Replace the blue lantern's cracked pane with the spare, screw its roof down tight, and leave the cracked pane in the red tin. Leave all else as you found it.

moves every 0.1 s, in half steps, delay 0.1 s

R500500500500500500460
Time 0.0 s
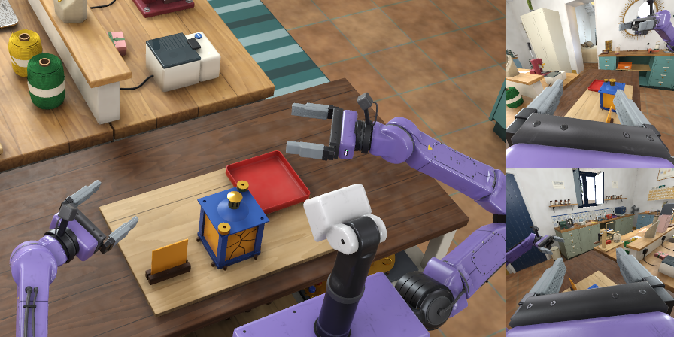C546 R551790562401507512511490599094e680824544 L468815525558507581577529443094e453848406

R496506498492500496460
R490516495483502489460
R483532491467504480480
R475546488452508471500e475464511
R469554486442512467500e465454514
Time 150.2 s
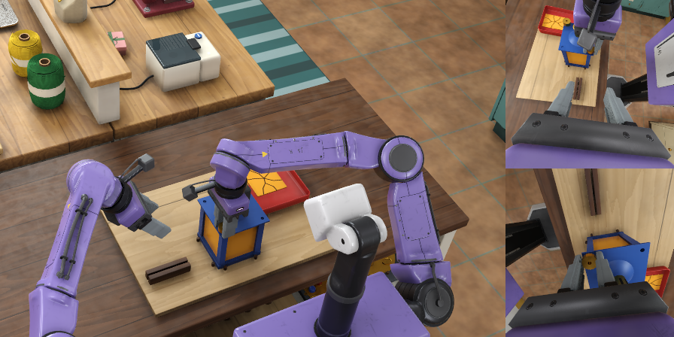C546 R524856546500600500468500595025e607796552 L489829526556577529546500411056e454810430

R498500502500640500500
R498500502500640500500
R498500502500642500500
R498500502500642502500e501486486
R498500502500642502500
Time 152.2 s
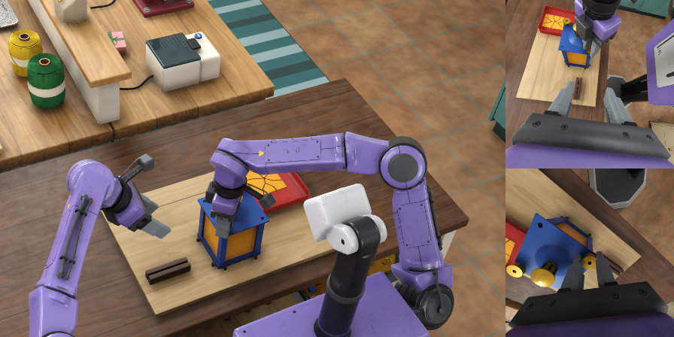C546 R524856546500600500476500403025e606785538 L489829526556577529546500411056e454810430

hold
hold
R500500500500454500513
R500500500500408500500e503508514
R500500500500372500500
R500500500500362500500
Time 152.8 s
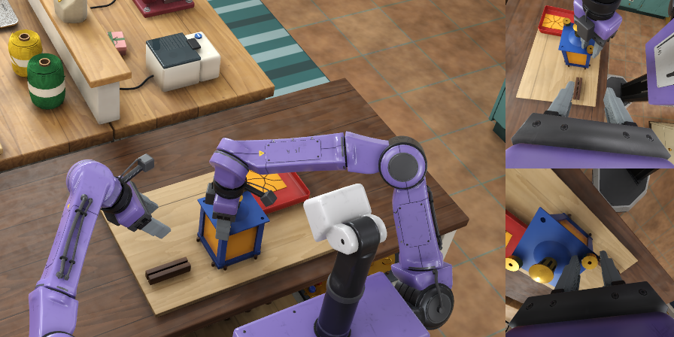C546 R524856546500600500496500400038e606786539 L489829526556577529546500411056e454810430

R502500500500360500500
R500500500500360500500
R500500500500360500500
R500500500502358500500
R500500500500358500500
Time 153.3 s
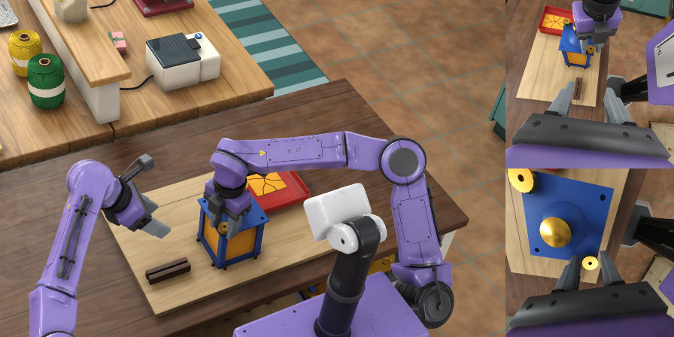C546 R524856546500600500588500453038e607790546 L489829527556577529546500411056e454810430

R502500500500358500500
R500500500500360500500e503512512
R500500500500360502500
R500500500500360500500
R500500500500358500500
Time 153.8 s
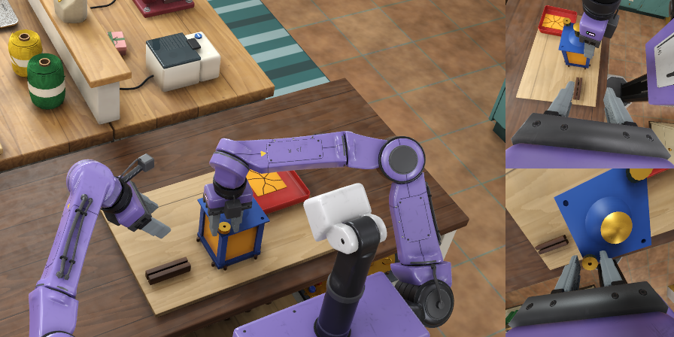C546 R524856546500600500586500551038e607793549 L489829527556577529546500411056e454810430

R500498500500358500500
R500498500500360500500
R502500500500360500500
R500500500500360500500
R500500500500358500500e502506506
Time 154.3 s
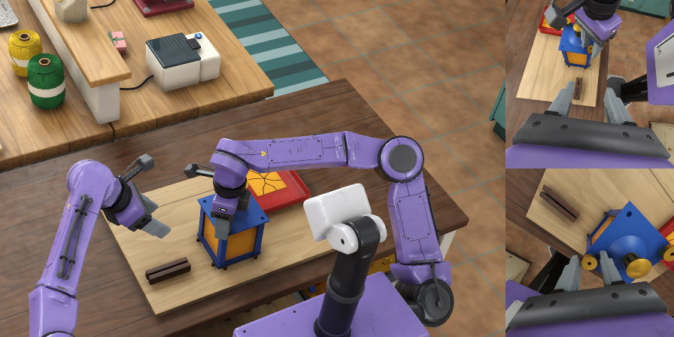C546 R524856546500600500511500599038e607795551 L489829527556577529546500411056e454810430

R500500500500358500500
R500500500500358500500
R500500500500360500500
R500500500500360500500
R500500500500360500500
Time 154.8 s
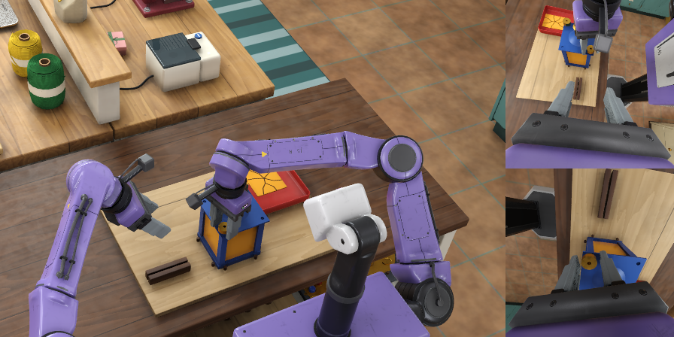C546 R524856546500600500414500552038e607797553 L489829526556577529546500411056e454810430

R502500500500358500500
R502500500500358500500
R502500500500360500500
R500500500500374500474
R500500498500450500500e498496496
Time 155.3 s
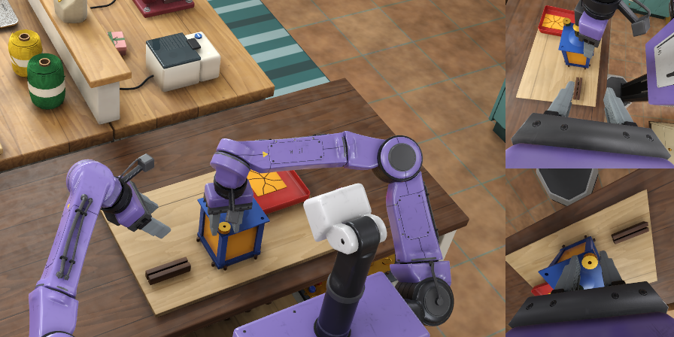C546 R524856546500600500411500454036e608799555 L489829527556577529546500411056e454810430

R500500500500538500500
R500500500500606500500
R500500500500632500500
R500500500500640500500
R498500500500640500500
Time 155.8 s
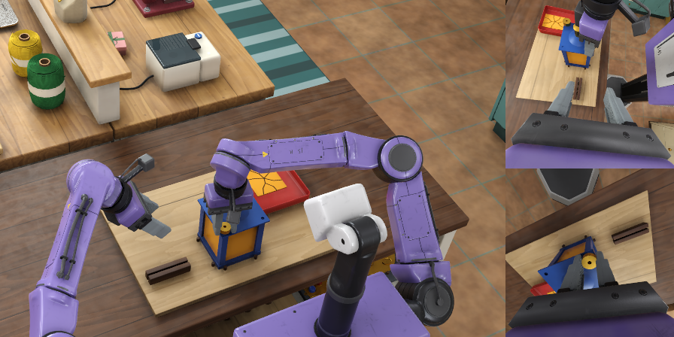C546 R524856546500600500400500491026e608798553 L489829527556577529546500411056e454810430

R498500500500640500500
R498500500500640500500
R498500500500642500500
R498500500500642500500e501488490
R498500500500642500500
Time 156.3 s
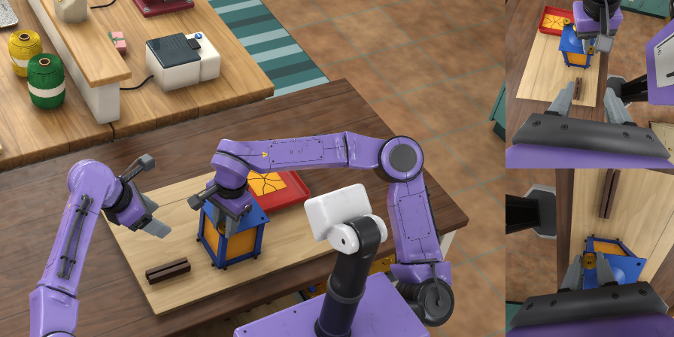C546 R524856546500600500440500580026e607797552 L490829526556577529546500411056e454810430

R498500500500640500500
R498500502500640500500
R498500502500640502500
R498500502500642502500
R498500502500642500500e499486486
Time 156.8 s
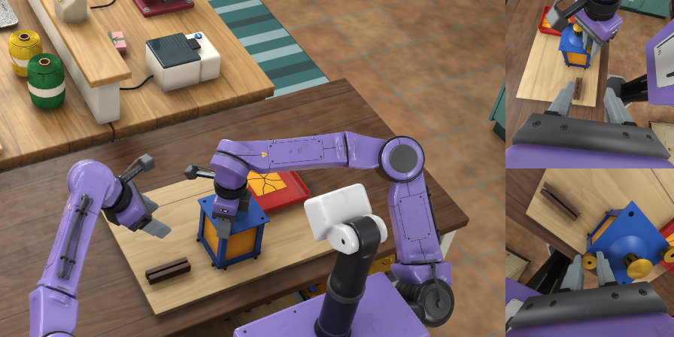C546 R524856546500600500538500593026e607795550 L489829526556577529546500411056e454810430

R498500504500642500500
R498500504500642500500
R498500504500642500500
R498500504500640500500
R500500504500640500500
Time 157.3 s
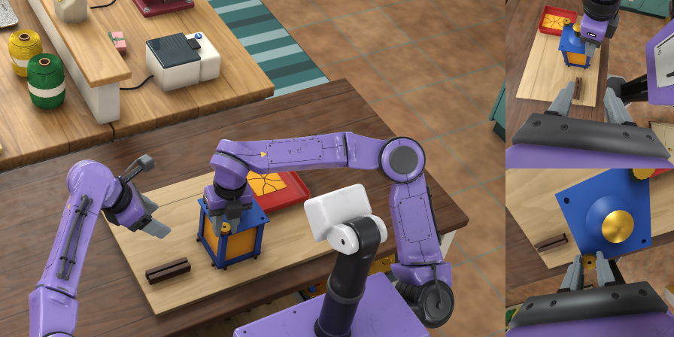C546 R524856546500600500599500515026e607792548 L489829526556577529546500411056e454810430

R500500504500640500500e499482478
R500500504500642500500
R500500504502642500500
R502500504502642500500
R502500504500642500500
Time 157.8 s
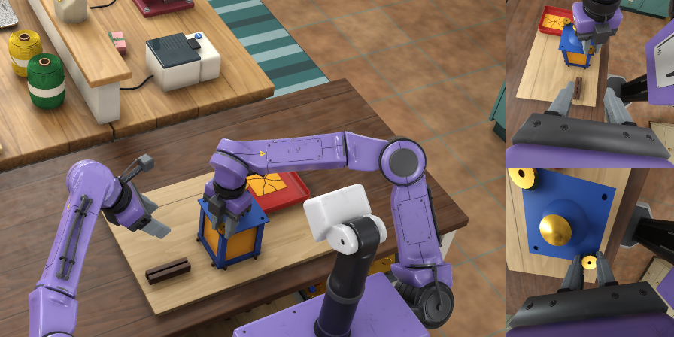C546 R523856546500600500564500423026e607788543 L489829526556577529546500411056e454810430

R502500504500642500500
R502500502500634500500
R502500502500594498500
R502500502500552498500
hold
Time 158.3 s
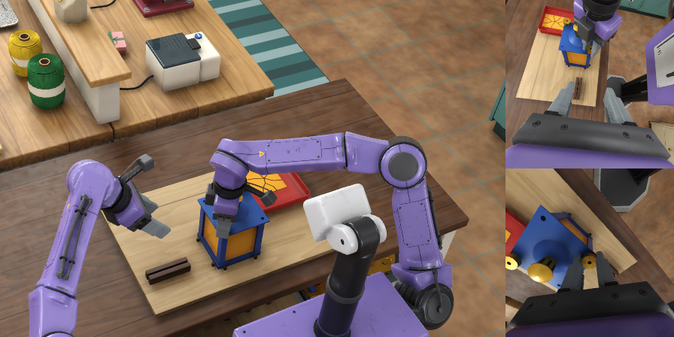C546 R523856546500600500480500402026e606786539 L489829526556577529546500411056e454810430

hold
R502500502500500500500
hold
hold
R502500502500454500512
R502500502500408500500
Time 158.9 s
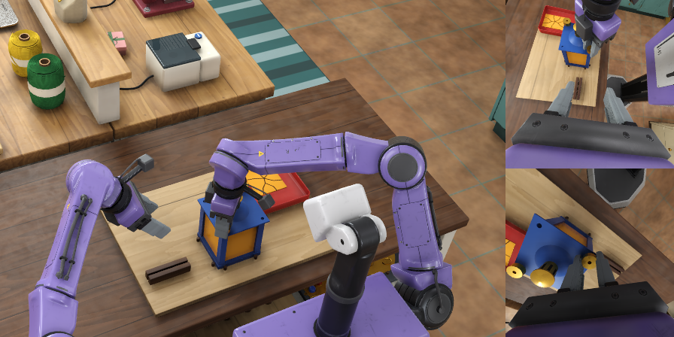C546 R523856546500600500480500402034e606786539 L489829526556577529546500411056e454810430

R502500500500372500500e505512520
R502500500500362500500
R500500498500360500500
R500498498500358500500
R500500500502358500500
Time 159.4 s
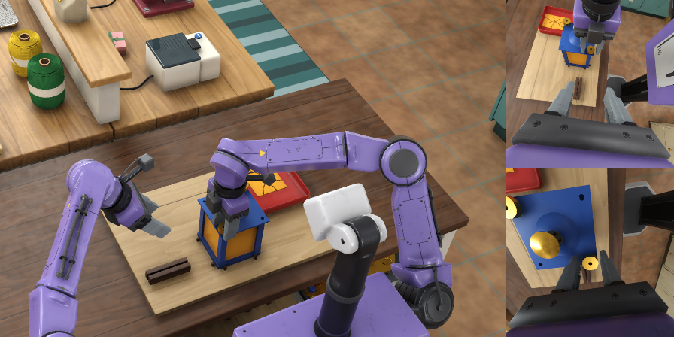C546 R524856546500600500570500428038e607789544 L489829526556577529546500411056e454810430

R500500502502358500500
R500500500500360500500
R500500500500360500500
R500500500500360500500
R500500500500358500500
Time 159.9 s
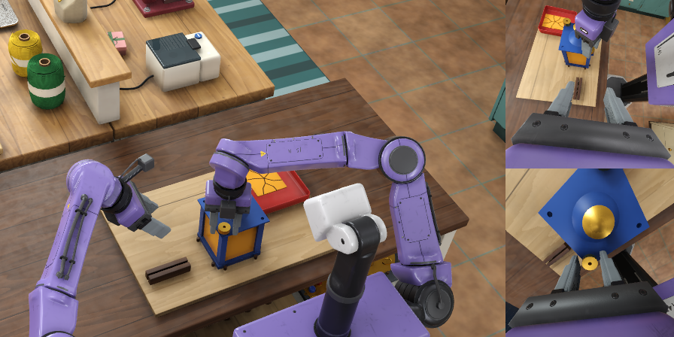C546 R524856546500600500597500523038e607793548 L489829527556577529546500411056e454810430

R500500500500358500500e502508508
R500500500500358500500
R500500500500360500500
R500500500500360500500
R502500500500360500500
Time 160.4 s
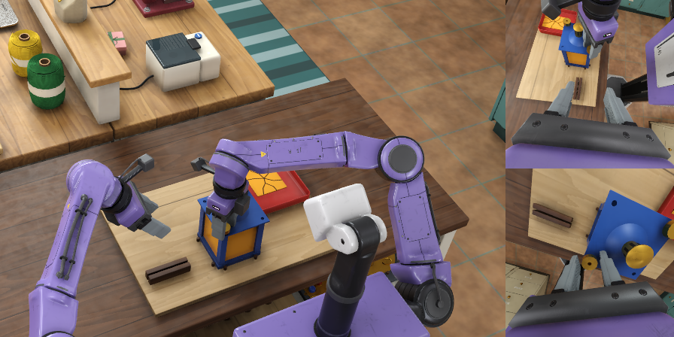C546 R524856546500600500530500595038e607795551 L489829526556577529546500411056e454810430

R502500500500358500500
R500500500500358500500
R500500500500358500500
R500498500500360500500
R500500500500360500500
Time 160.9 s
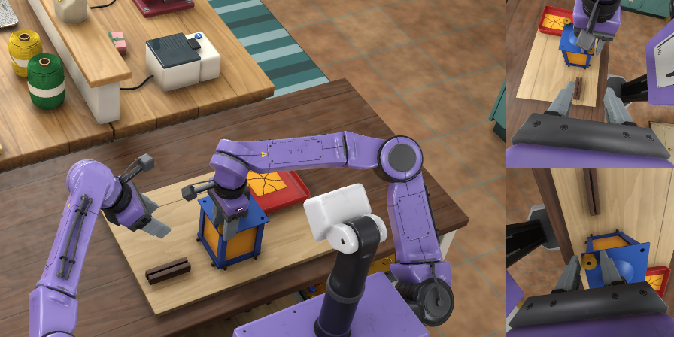C546 R524856546500600500434500575038e607797553 L489829527556577529546500411056e454810430

R500500500500360500500
R500500500500358500500
R500500500500358500500e500502502
R502500500500358500500
R502500500500360500500
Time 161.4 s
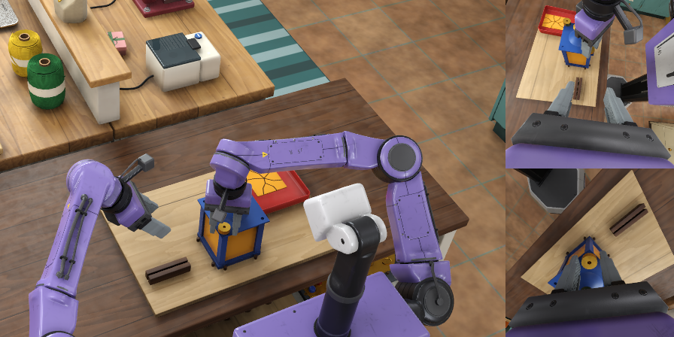C546 R524856546500600500402500482038e607798554 L489829527556577529546500411056e454810430

R500500498500374500474
R500500500500450498500
R500500500500538498500
R500500500500604500500
R500500500500632500500
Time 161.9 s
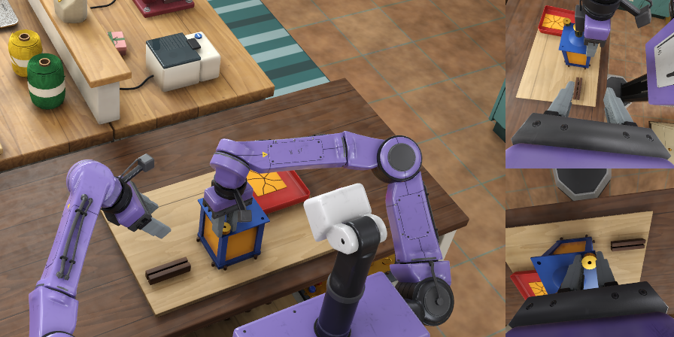C546 R524856546500600500408500460025e607799554 L489829527556577529546500411056e454810430

R500500500500640500500
R500500500500640500500e500490492
R498500500500640500500
R498500500500642500500
R498500500500642500500
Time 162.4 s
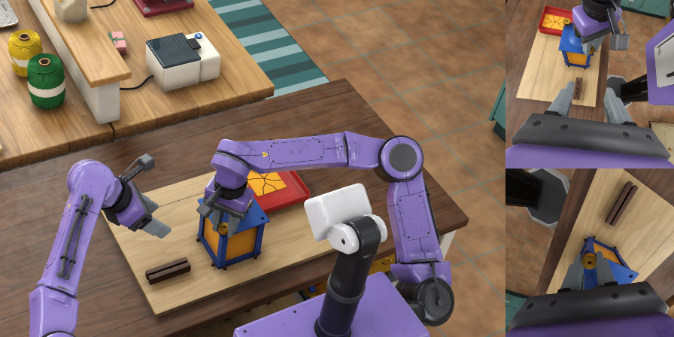C546 R524856546500600500418500558025e607797553 L490829526556577529546500411056e454810430

R498500500500642500500
R498500500500640500500
R498500502500640500500e499488490
R498500502500640500500
R498500502500642500500
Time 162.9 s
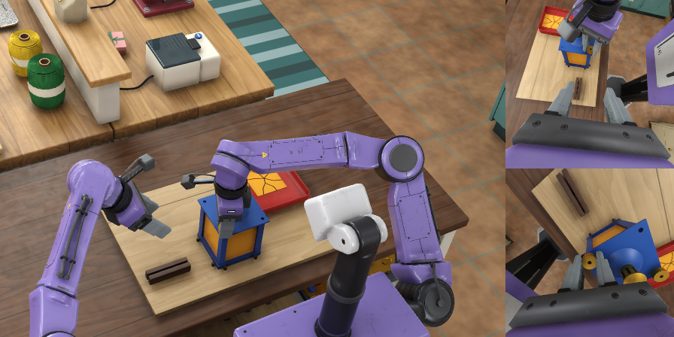C546 R524856546500600500507500600025e607795551 L490829526556577529546500411056e454810430

R498500502500642500500
R498500502500642500500
R498500504500642500500e499488486
R498500504500640500500
R498500504500640500500
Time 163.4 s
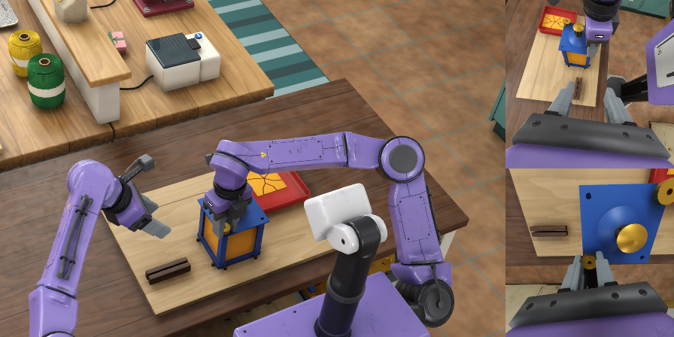C546 R524856546500600500589500545025e607793549 L489829526556577529546500411056e454810430

R500500504500640500500
R500500504500642500500
R500500504500642500500e499482480
R500500504500642500500
R502500504500642500500
